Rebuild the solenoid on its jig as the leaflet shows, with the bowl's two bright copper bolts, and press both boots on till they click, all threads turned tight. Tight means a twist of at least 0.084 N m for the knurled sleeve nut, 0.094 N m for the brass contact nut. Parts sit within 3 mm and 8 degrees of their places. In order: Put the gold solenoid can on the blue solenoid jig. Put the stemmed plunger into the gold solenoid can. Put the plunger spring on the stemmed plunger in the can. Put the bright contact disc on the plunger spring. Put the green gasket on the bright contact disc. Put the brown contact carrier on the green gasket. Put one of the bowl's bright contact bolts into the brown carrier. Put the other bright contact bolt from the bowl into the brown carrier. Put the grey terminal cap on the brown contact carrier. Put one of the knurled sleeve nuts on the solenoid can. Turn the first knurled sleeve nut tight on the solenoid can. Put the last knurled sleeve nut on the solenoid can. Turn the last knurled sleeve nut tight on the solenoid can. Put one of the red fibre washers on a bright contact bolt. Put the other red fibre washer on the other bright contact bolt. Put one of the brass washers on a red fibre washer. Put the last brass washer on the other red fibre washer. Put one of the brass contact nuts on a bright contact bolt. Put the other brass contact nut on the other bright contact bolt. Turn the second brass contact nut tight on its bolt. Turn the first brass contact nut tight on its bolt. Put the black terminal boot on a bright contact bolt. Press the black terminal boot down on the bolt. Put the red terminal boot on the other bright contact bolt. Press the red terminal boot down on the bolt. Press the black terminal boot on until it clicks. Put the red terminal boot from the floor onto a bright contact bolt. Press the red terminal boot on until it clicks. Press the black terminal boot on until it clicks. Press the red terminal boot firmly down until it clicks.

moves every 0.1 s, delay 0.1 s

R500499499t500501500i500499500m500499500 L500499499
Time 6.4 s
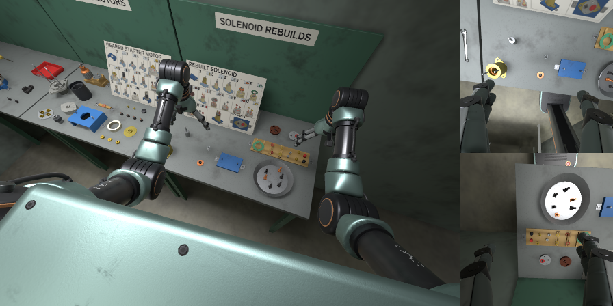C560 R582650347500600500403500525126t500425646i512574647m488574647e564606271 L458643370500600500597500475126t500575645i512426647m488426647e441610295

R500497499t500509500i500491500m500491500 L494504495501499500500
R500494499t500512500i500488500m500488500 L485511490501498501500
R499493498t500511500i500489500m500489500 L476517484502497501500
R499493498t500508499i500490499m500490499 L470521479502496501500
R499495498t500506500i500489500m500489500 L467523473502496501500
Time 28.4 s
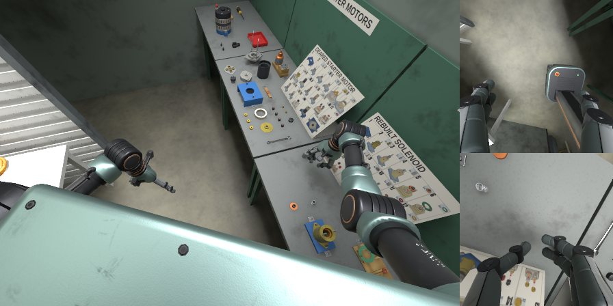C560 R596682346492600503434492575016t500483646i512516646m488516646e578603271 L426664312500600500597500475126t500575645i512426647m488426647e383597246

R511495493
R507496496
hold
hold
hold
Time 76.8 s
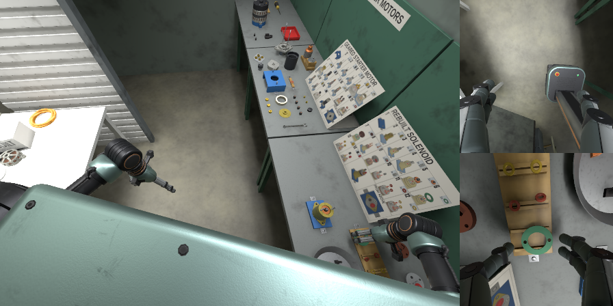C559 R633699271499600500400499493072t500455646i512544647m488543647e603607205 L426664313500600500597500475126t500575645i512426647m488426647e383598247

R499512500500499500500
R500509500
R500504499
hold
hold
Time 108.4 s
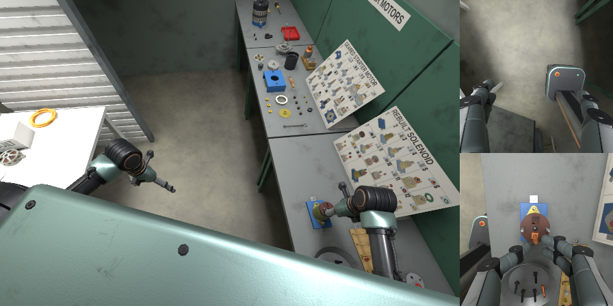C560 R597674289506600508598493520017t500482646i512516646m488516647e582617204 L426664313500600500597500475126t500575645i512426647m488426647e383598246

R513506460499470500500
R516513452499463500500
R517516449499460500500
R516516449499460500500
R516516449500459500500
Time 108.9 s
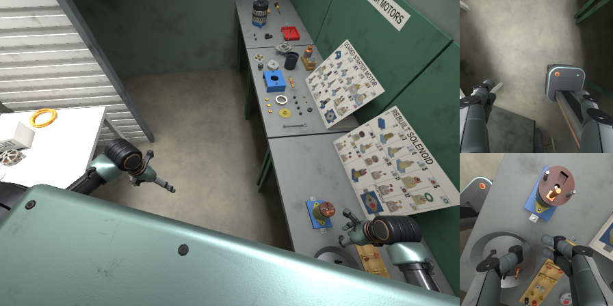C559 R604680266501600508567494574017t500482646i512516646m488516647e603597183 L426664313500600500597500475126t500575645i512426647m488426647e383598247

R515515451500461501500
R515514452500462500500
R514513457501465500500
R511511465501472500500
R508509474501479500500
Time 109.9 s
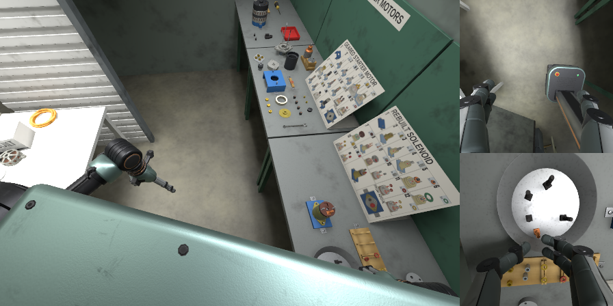C559 R614692234494600507487492599017t500482646i512516646m488516647e615575176 L426664313500600500597500475126t500575645i512426647m488426647e383598247

R499500500
hold
R499502501
R498506503
R497510503
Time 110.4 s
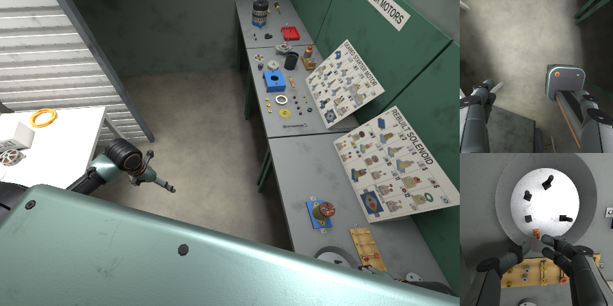C559 R613693235494600507487492599017t500482646i512516646m488516647e612578176 L426664313500600500597500475126t500575645i512426647m488426647e383598247

R498513501
R499512500
R499509500
R500504500
hold
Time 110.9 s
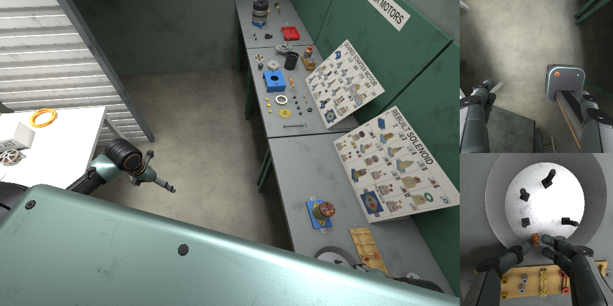C559 R613699236494600507487493599017t500482646i512516646m488516647e606586175 L426664313500600500597500475126t500575645i512426647m488426647e383598247

R500500500
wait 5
R500499501
hold
hold
hold
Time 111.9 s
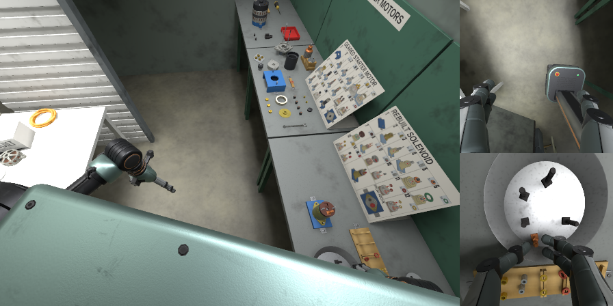C559 R613699236494600507487492599017t500482646i512516646m488516647e606586175 L426664313500600500597500475126t500575645i512426647m488426647e383598247

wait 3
R499499498
hold
hold
R500500499
hold
hold
Rt500504500i500496500m500495500
Rt500505500i500495500
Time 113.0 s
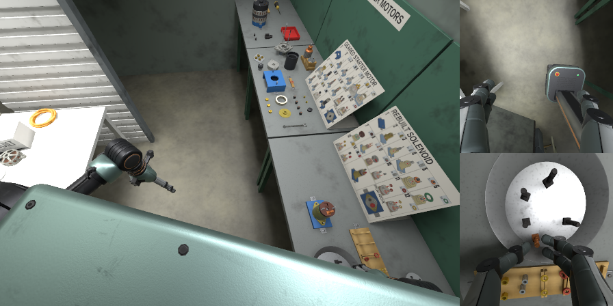C559 R613699235494600507487492599017t500482646i512516646m488516647e606586175 L426664313500600500597500475126t500575645i512426647m488426647e383598247

Rt500505500i500495500m500495500
Rt500505500i500495500m500494500
Rt500505500i500495500m500494500
Rt500505500i500495500m500494500
Rt500505500i500495500m500495500
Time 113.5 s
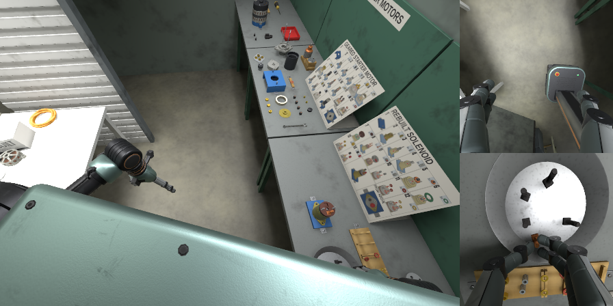C559 R613699235494600507487492599001t500490646i512509647m488507647e606586175 L426664313500600500597500475126t500575645i512426647m488426647e383598247

Rt500503499i500498499m500498499
Rt500502498i500497498
hold
Rt500504498i500494498m500498499
R500498500
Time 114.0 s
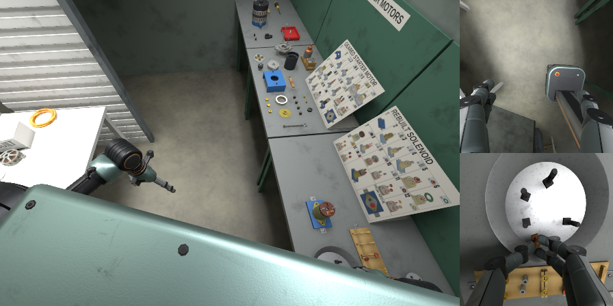C559 R613699235494600507487492599000t500491645i512509647m488505646e606586175 L426664313500600500597500475126t500575645i512426647m488426647e383598247

R500494500
R499490501500499500500
R495484509500491500500
R491479519501482499500
R488478526502476498500
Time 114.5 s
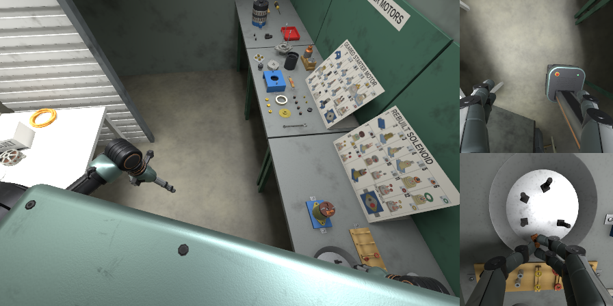C559 R611692240494600507474492596000t500491645i512508647m488503646e610582176 L426664313500600500597500475126t500575645i512426647m488426647e383598247

R486479529502474498500
R488483526501478499500
R490488521501482499500
R493492514501488499500
R496495508501493499500
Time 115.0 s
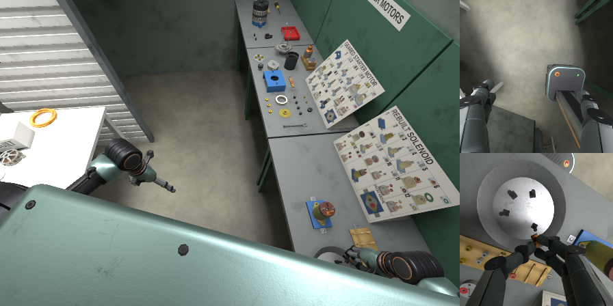C559 R605684252494600507440491580000t500491645i512508647m488503646e609587179 L426664313500600500597500475126t500575645i512426647m488426647e383598247

hold
R500499500
hold
hold
B501500499
B508504492
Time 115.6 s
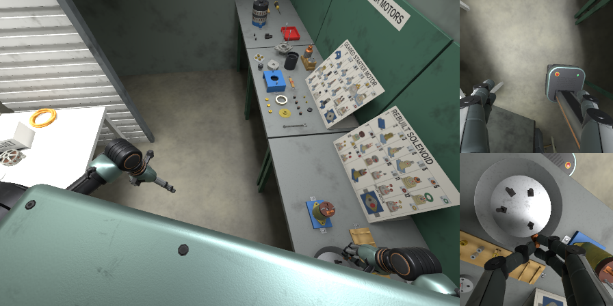C559 R605684253494600507438491578000t500491645i512508647m488503646e609587179 L426664313500600500597500475126t500575645i512426647m488426647e383598247

B522510480
B536516468
B545519461
B548520458
R499500503499500500500 B544518462
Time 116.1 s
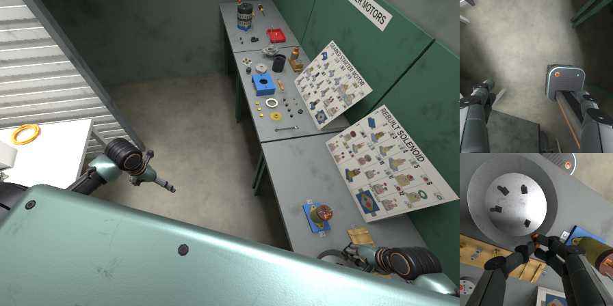C559 R605684254494600507438491578000t500491645i512508647m488503646e608588182 L426664314500600501597500475126t500575645i512426647m488426647e383598253

B532514471
B518508483
hold
hold
hold
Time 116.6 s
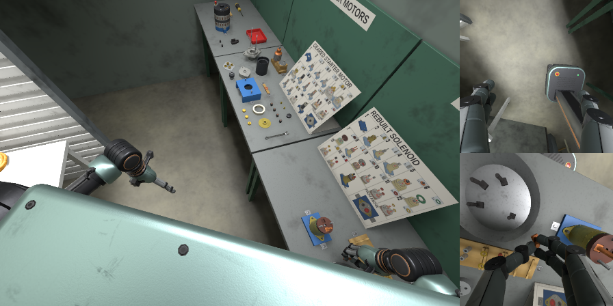C560 R605684251494600506438492578000t500491645i512508647m488503646e609586176 L426665311500600500597500475126t500575645i512426647m488426647e382597244

hold
hold
hold
hold
hold
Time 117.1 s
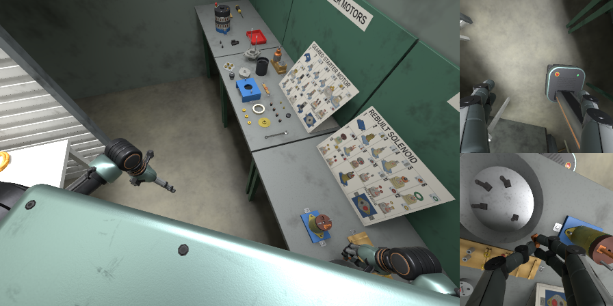C560 R605684253494600506438491578000t500491645i512508647m488503646e609588179 L426664313500600500597500475126t500575645i512426647m488426647e383598246

hold
R499495503500497500500
R498490512499493500500
R497483524498487499500
R495476534498482499500
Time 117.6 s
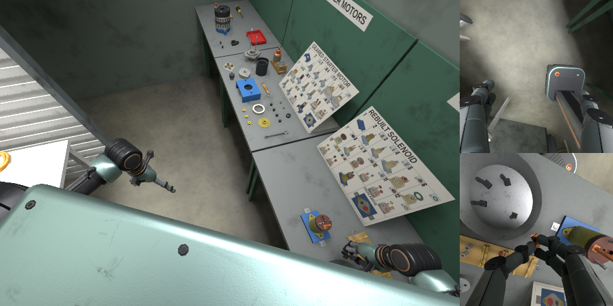C559 R604681257494600505432492573000t500491645i512508647m488503646e608591183 L426664313500600500597500475126t500575645i512426647m488426647e383598247

R495470541497477500500
R494467545497474500500
R491469545497473500500
R488476540497473501500
R481494530497475501500
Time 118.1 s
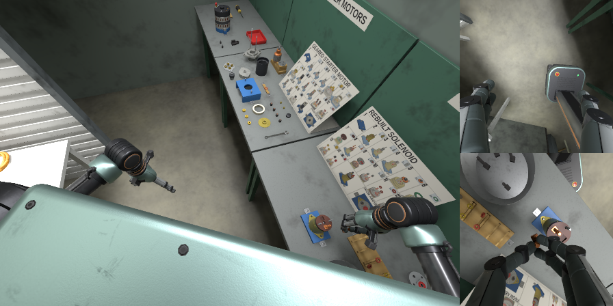C559 R601667277494600498409495540000t500491645i512508647m488503646e601606199 L426664313500600500597500475126t500575645i512426647m488426647e383598247

R474511518497478501500
R473517509498481501500
R479517504499486501500
R489514501499492500500
R496510499500497500500
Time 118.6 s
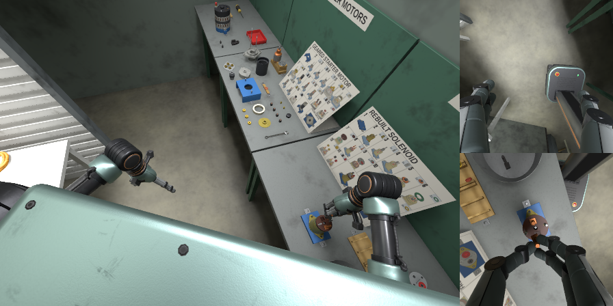C560 R589671287493599490400493502000t500491645i512508647m488503646e578621215 L426664313500600500597500475126t500575645i512426647m488426647e383598246

R500505499
hold
hold
hold
hold
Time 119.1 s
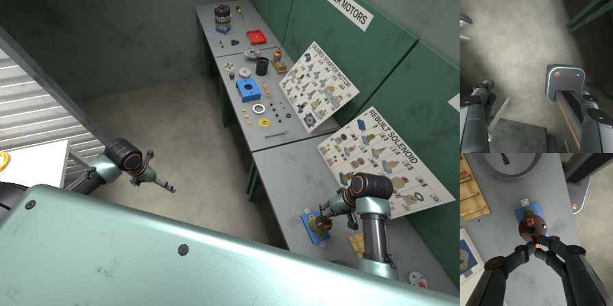C560 R588673288493599491400493501000t500491645i512508647m488503646e577621215 L426664313500600500597500475126t500575645i512426647m488426647e383598247

hold
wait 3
R500499498
hold
hold
hold
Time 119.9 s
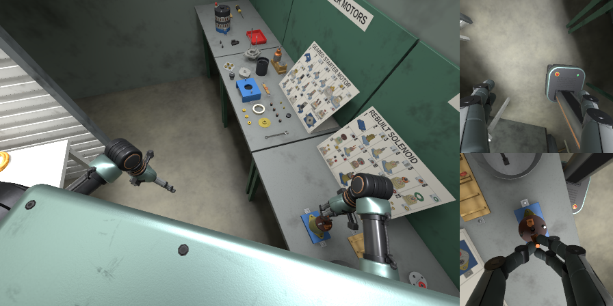C560 R588673287493599491400493501000t500491645i512508647m488503646e577621215 L426664313500600500597500475126t500575645i512426647m488426647e383598247

R501503499499505501500
R502506499498510502500
R502506499499508501500
R501506499
R499505499
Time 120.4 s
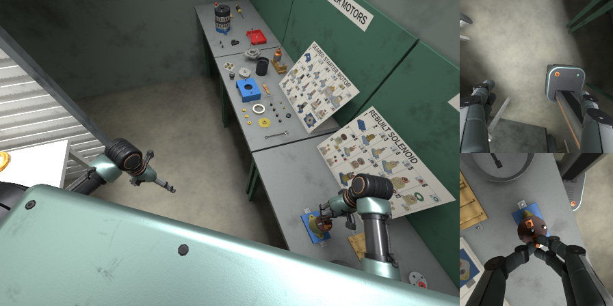C560 R589676287491599490401492511000t500491645i512508647m488503646e578621216 L426664313500600500597500475126t500575645i512426647m488426647e383598246

R499504498
hold
hold
hold
R500497499
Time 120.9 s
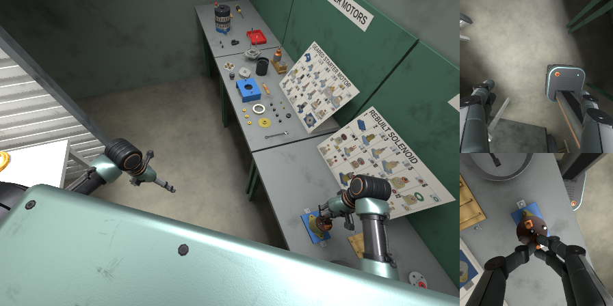C560 R589677287491599490401492511000t500492645i512508647m488503646e577621216 L426664313500600500597500475126t500575645i512426647m488426647e383598247

R500493498
R500491499
R500491499
hold
hold
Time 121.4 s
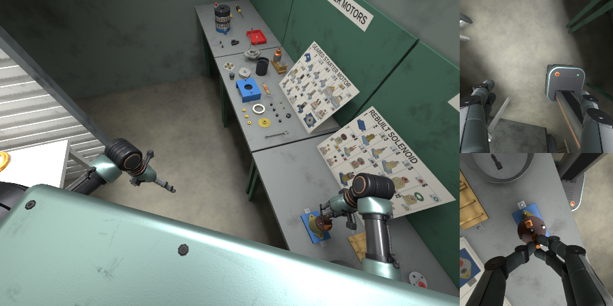C560 R589674287491599490401492511000t500492645i512508647m488503646e578620215 L426664313500600500597500475126t500575645i512426647m488426647e383598247

R500499499500501501500
hold
R501499499500500500500
hold
hold
hold
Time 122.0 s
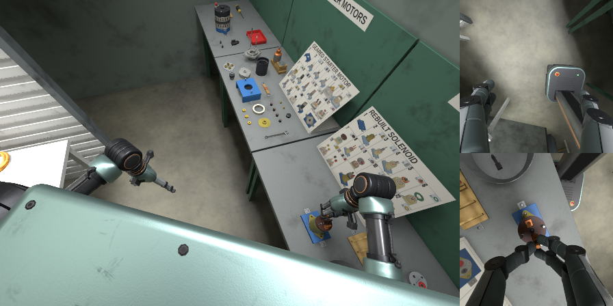C560 R589674287490599490401491511000t500492645i512508647m488503646e579620215 L426664313500600500597500475126t500575645i512426647m488426647e383598247

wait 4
R499501498502494501500
R499502498504488502500
R500503498505486503500
R500504498505487502500
R500504499504492501500
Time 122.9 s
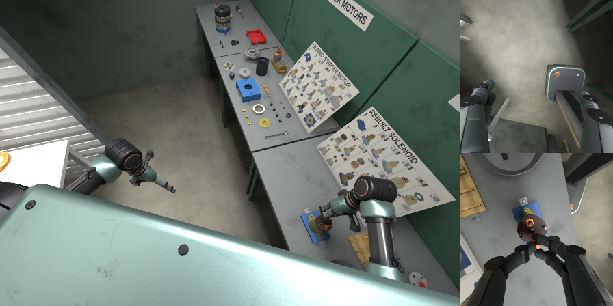C560 R589675287488599494401488492000t500492645i512508647m488503646e580620213 L426664313500600500597500475126t500575645i512426647m488426647e383598247

R500504499
R500504499500499500500
R500504499
hold
hold
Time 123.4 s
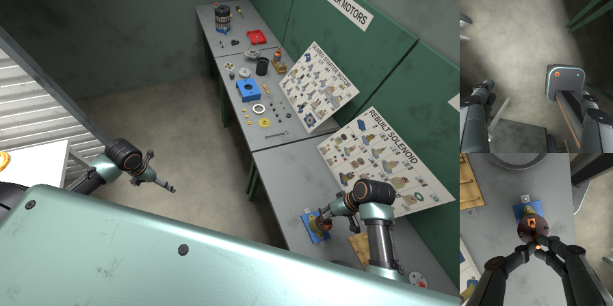C559 R589677287488599495401488489000t500492645i512508647m488503646e580620212 L426664313500600500597500475126t500575645i512426647m488426647e383598247

hold
Rt500501500i500497499
Rt500499500i500499500
Rt500498500i500502500m500502500
Rt500497500i500503500m500503500
Rt500497500i500504500m500505500
Rt500493500i500507500m500510501
